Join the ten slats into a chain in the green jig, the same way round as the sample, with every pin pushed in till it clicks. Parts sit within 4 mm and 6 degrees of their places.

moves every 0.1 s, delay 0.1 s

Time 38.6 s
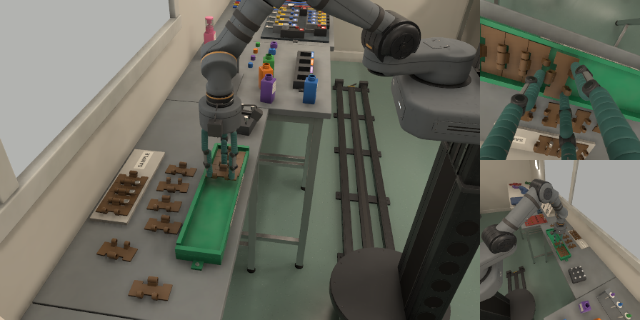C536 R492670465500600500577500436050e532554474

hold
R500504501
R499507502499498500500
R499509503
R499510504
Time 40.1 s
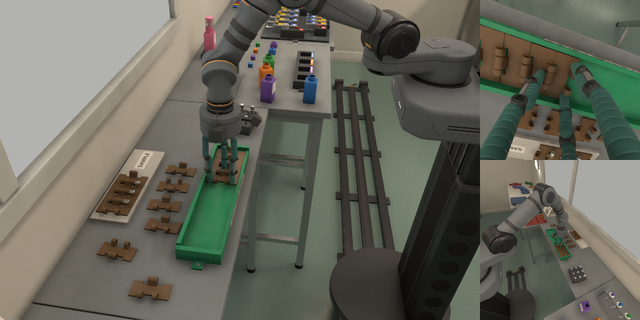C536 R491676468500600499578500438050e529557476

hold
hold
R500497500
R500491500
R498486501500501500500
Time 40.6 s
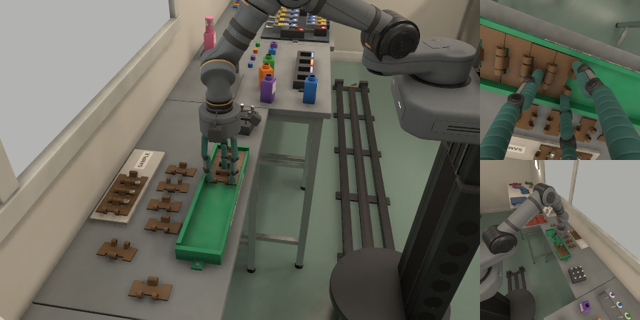C536 R491675468501600499578499437056e529557476

R496484502500504500500
R488488506500505500503
R477496512500504500503
R467501518
R460502522500501501500
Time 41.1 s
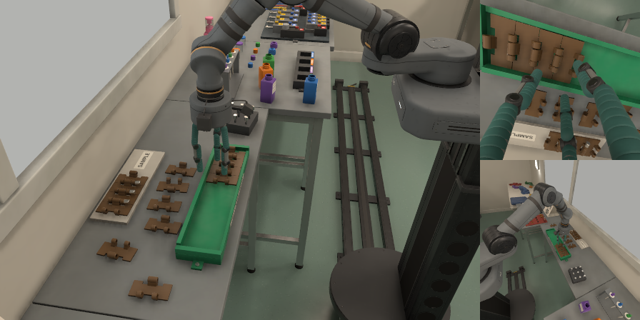C536 R484670472500600499574499433059e529557479

R458502522501501501500
R460502521
R466501517
R475500512
R484500506500500502500
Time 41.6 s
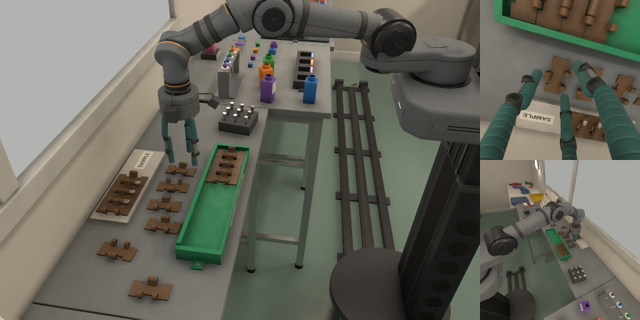C536 R465671483501600500573499432059e521577486

R493500502
hold
R499499500
hold
hold
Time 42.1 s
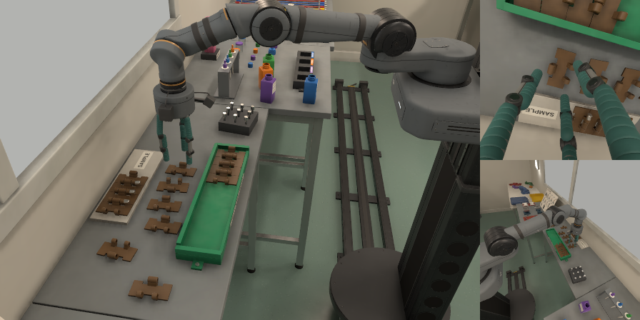C536 R462671484499600500574501432059e520582488

hold
R499505499
R498512498
R499518498
R499520499
R499518500
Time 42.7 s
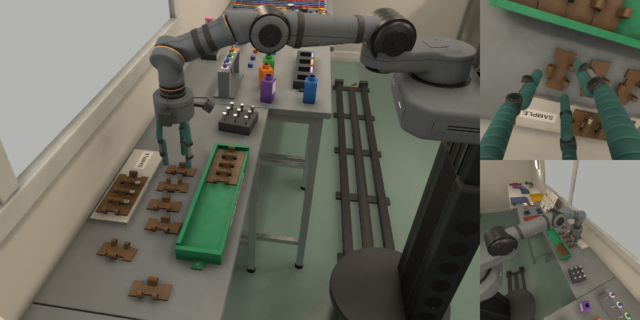C536 R462674483499600500574501432059e519587487

R500513501
R500507501
hold
hold
hold
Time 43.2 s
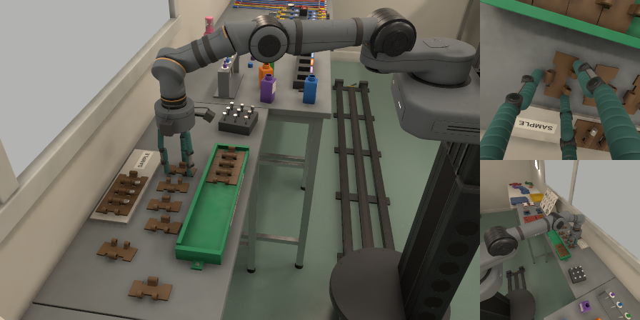C536 R462681483499600500573501432059e519592487

R500500500500500500485
hold
hold
hold
hold
hold
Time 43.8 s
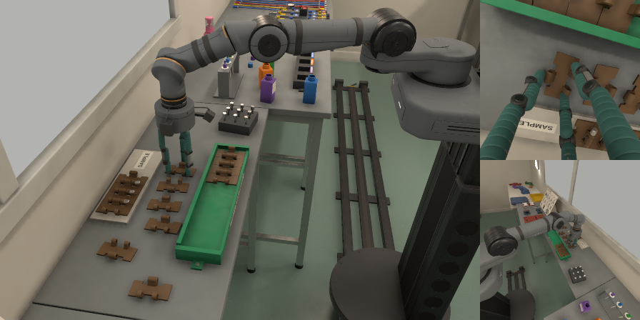C536 R462681483499600500573501432050e519592487

R500500500500500500493
R500500500500500500504
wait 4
R500494500
R500486500
R500476500
R502471498500499500500
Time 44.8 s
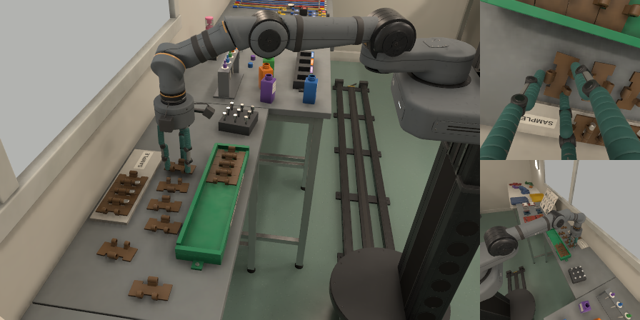C536 R462677483499600500573501432050e519589487

R508477493500497500500
R516488486500495499500
R525497476
R531500469
R535501466
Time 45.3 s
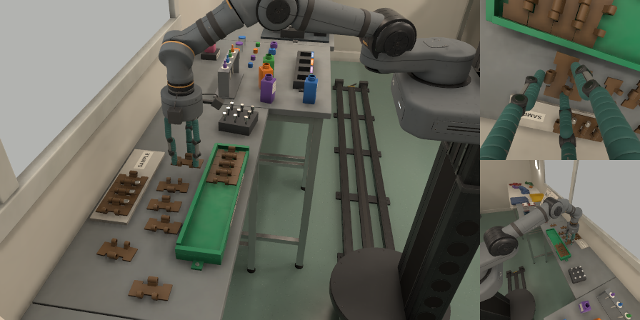C536 R469669476499600500577501436050e522572484

R537502467
R536502468
R532502471
R524501478
R515501486
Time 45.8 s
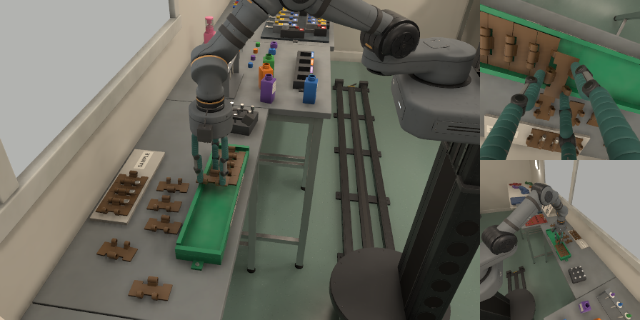C536 R487670458499600500577501436050e530558472

R507501494
hold
hold
hold
R500502501500499500500
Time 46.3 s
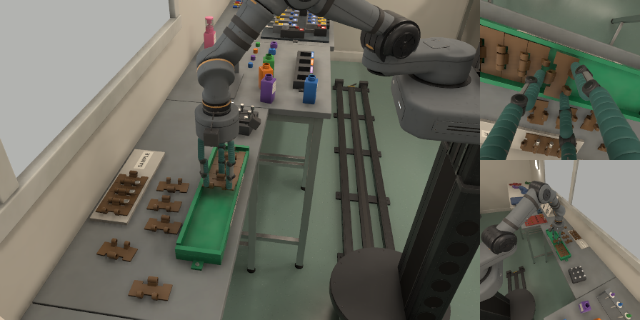C536 R490670456500600500577500436050e532556469

R500506502499498500500
R500509504
R500510505
R499509504
R500507503
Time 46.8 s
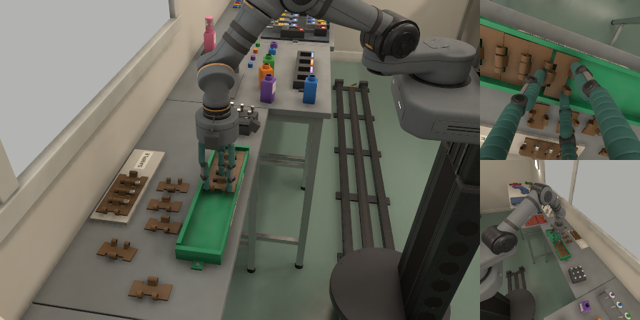C536 R490674458500600499578500437050e530558470

R500504503
R500502503
R500502502
hold
R500501500
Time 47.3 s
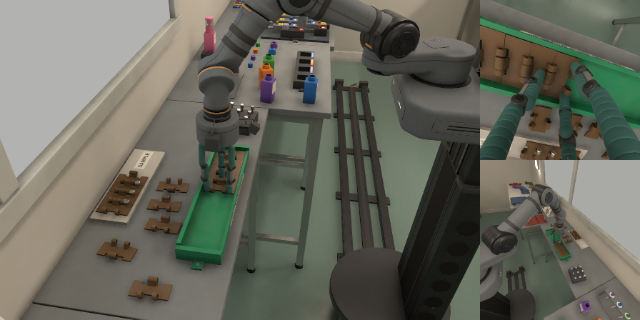C536 R490676459500600499578500437050e529560471

hold
hold
R500501500500500499510
R500501500500500499506
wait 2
R500496500
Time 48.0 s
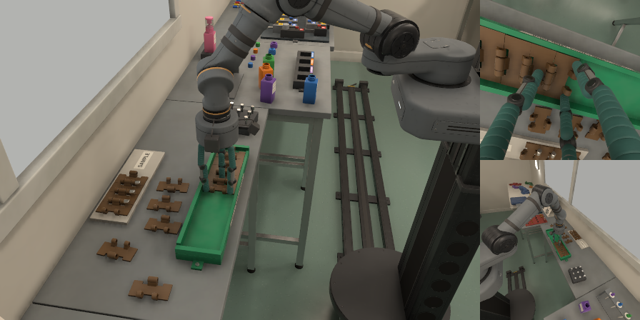C536 R490676459500600499578499437056e529560471

R500489500
R500480500
R501471500
R501471506
R503479516
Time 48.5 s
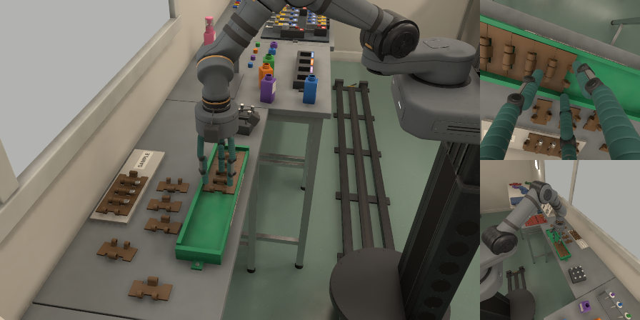C536 R490670459500600499578499437056e532554472

R505490527500500500500
R506497537
R506499536
R505500526
R503500513
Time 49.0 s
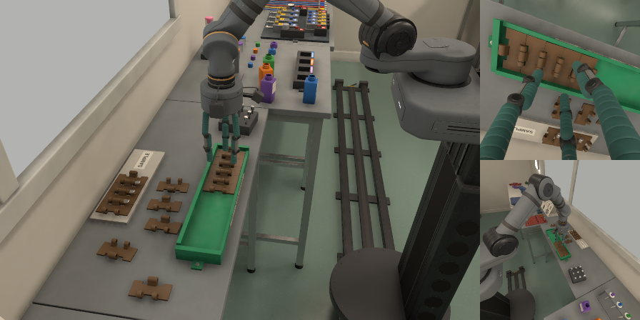C536 R492662474499600499578500437056e535547482

R501500505
hold
hold
B499502500
B499509500
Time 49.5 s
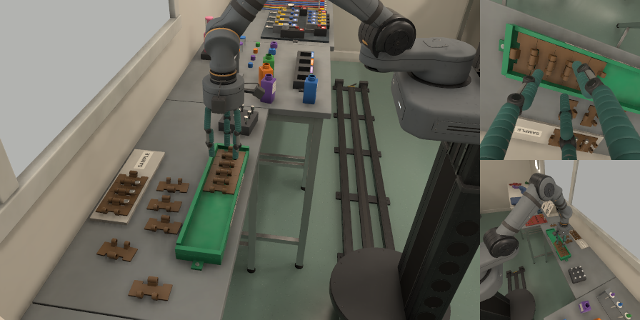C536 R493662477500600499578500437056e535547485

B500518500
B500528500
B500537499
B500545499
B499551500
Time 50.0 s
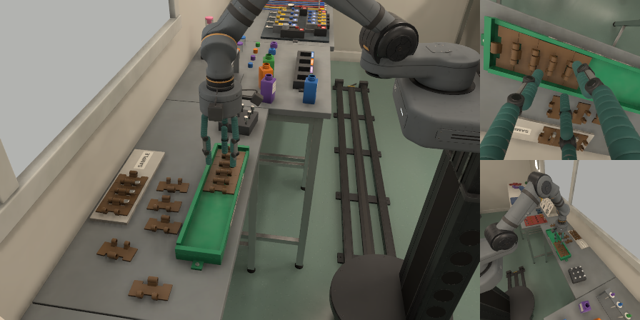C536 R491662466500600499578499437056e533547474

B499557500
B499562499
B499566499
B500568499
B499569499
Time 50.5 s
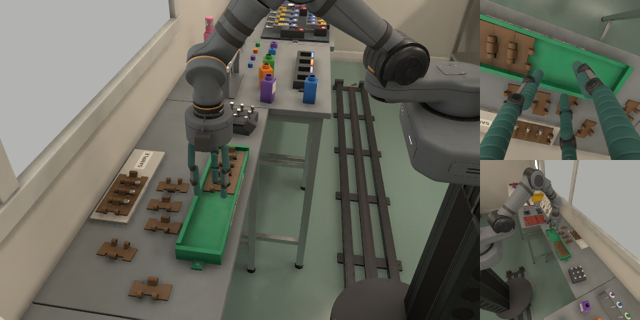C536 R487662439500600499578500437056e528547442

B498568499
B499565500
B500562500
B499558499
B499553499
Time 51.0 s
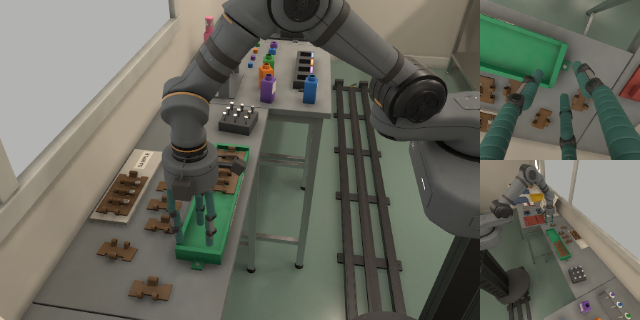C536 R480662399500600499578500437056e522547406

B499546499
B499538500
B500530500
B500521500
B500511500
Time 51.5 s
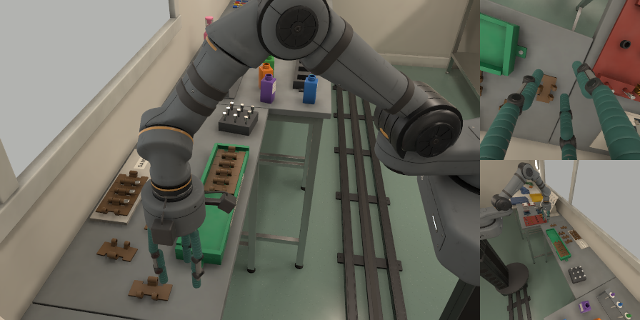C536 R476662376500600499577500437056e518547383

hold
hold
hold
hold
hold
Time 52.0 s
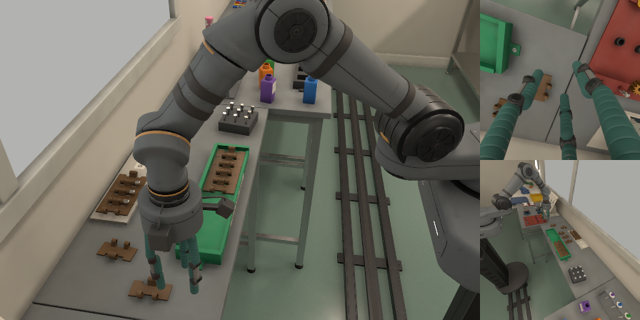C536 R476662374500600499577500437056e517547381

R499501508500507500500
R497502520500515500503
R493503535500527500503
R491504546500537501500
R490505554500543501500
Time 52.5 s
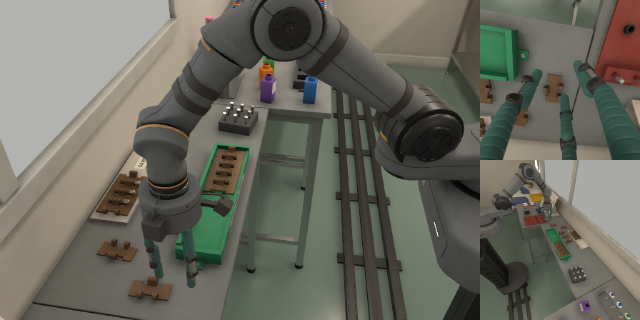C536 R474663381500600499561500421059e516547385

R490505555501544501500
R490505555501537500500
R490505554500526500500
R489505556501514501500
R490505556501505501500
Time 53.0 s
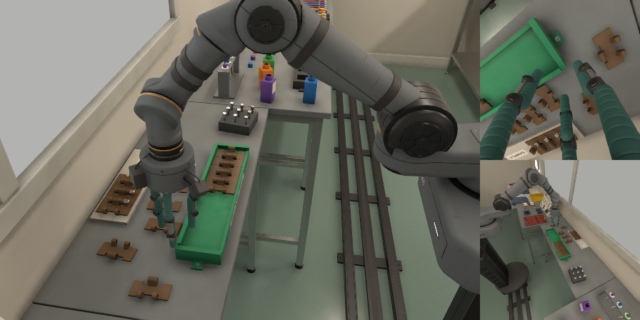C536 R469665411499600500495500400059e513553404

R490505555
R489505555
R489505555501500501500
R489505554501500502500
R490505553
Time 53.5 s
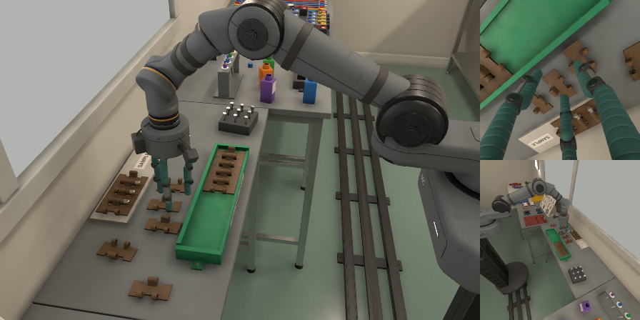C536 R463668442499600501490501401059e512564423

R490505551
R492504539
R494502525
R495500511
hold
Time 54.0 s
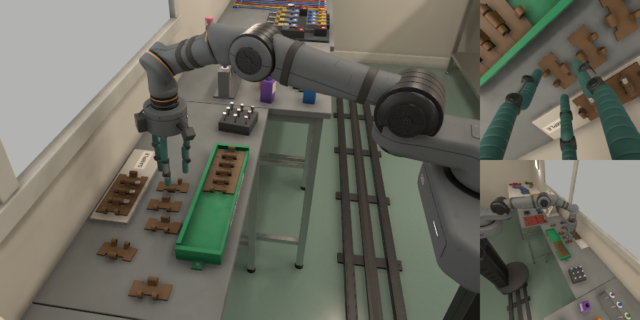C536 R459670465498600501490501400059e512581438

hold
hold
hold
hold
R500505501
R501512502
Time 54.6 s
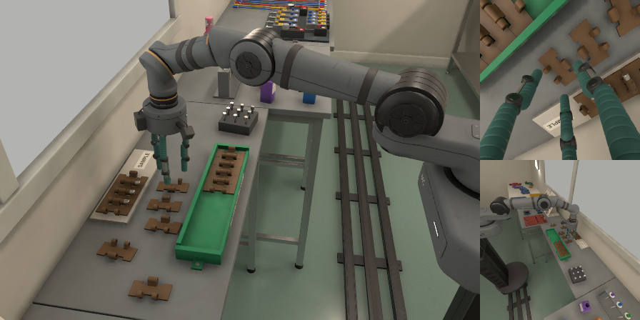C536 R459670465497600502490501400059e512583438

R501518502
R500520501500501501500
R500518500
R499513500
R499507500
